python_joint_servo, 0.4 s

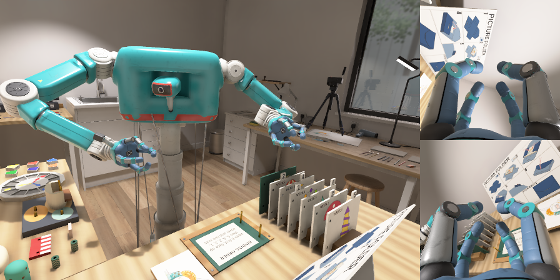R joints 53 50 -92 109 -73 -47 -42, 479 -77 245, 71 70 11, 5 11 -99, 29, tips 0 -22 123, 21 0 123, 0 21 123, -21 0 123. L joints 8 56 -24 127 -16 -48 -48, 513 338 301, 99 -2 -13, 8 88 47, 30, tips 0 22 123, 21 0 123, 0 -21 123, -21 0 123. Torso joints 558. Base. Camera 1086 -29 477, -94 20 -29, 19 98 5
right.servo_j([0.920, 0.872, -1.601, 1.910, -1.278, -0.822, -0.738])
right.gripper.move(0.029)
right.move_thumb(0.000, -0.022, 0.123)
right.move_index(0.021, 0.000, 0.123)
right.move_middle(0.000, 0.021, 0.123)
right.move_ring(-0.021, 0.000, 0.123)
left.servo_j([0.147, 0.982, -0.422, 2.222, -0.283, -0.841, -0.839])
left.gripper.move(0.030)
left.move_thumb(0.000, 0.022, 0.123)
left.move_index(0.021, 0.000, 0.123)
left.move_middle(0.000, -0.021, 0.123)
left.move_ring(-0.021, 0.000, 0.123)
torso.move(0.558)
base.move(0.000, 0.000, 0.000)

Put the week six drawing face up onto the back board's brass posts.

right.servo_j([0.909, 0.681, -1.668, 1.647, -1.583, -0.978, -1.071])
right.gripper.move(0.030)
right.move_thumb(0.000, -0.021, 0.123)
right.move_index(0.022, 0.000, 0.123)
right.move_middle(0.000, 0.022, 0.123)
right.move_ring(-0.022, 0.000, 0.123)
left.servo_j([0.292, 1.315, -0.446, 2.172, 0.458, -0.895, -0.927])
left.move_index(0.022, 0.000, 0.123)
left.move_middle(0.000, -0.022, 0.123)
left.move_ring(-0.022, 0.000, 0.123)
